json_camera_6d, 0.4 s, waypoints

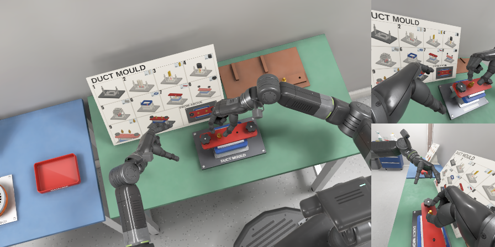R 109 26 1575, -18 75 63, -97 -26 3, 13, tips 15 27 125, 15 67 126, 6 43 74, -10 40 66, -21 39 59. L -46 60 1585, 78 3 62, 24 90 -35, 96, tips 15 11 123, 24 -102 125, 6 -105 125, -10 -40 66, -21 -39 59. Base. Camera 1641, -10 -34 -94
{"right": {"position": [0.109, 0.026, 1.575], "rotation": [-0.187, 0.605, -0.774, -0.966, -0.256, 0.033], "gripper": 0.013, "thumb": [0.015, 0.027, 0.125], "index": [0.015, 0.067, 0.126], "middle": [0.006, 0.043, 0.074], "ring": [-0.010, 0.040, 0.066], "little": [-0.021, 0.039, 0.059]}, "left": {"position": [-0.046, 0.060, 1.585], "rotation": [0.577, -0.426, -0.697, 0.241, 0.904, -0.352], "gripper": 0.096, "thumb": [0.015, 0.011, 0.123], "index": [0.024, -0.102, 0.125], "middle": [0.006, -0.105, 0.125], "ring": [-0.010, -0.040, 0.066], "little": [-0.021, -0.039, 0.059]}, "base": [0.000, 0.000, 0.000]}

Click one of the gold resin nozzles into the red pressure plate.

{"right": {"position": [0.110, 0.027, 1.580], "rotation": [-0.386, 0.418, -0.822, -0.888, -0.410, 0.209], "gripper": 0.013, "thumb": [0.015, 0.028, 0.125], "index": [0.015, 0.066, 0.126], "middle": [0.006, 0.043, 0.074], "ring": [-0.010, 0.040, 0.066], "little": [-0.021, 0.039, 0.059]}, "left": {"position": [-0.046, 0.060, 1.585], "rotation": [0.578, -0.426, -0.696, 0.241, 0.904, -0.353], "gripper": 0.096, "thumb": [0.015, 0.010, 0.124], "index": [0.023, -0.104, 0.125], "middle": [0.006, -0.105, 0.125], "ring": [-0.010, -0.040, 0.066], "little": [-0.021, -0.039, 0.060]}, "base": [0.000, 0.000, 0.000]}
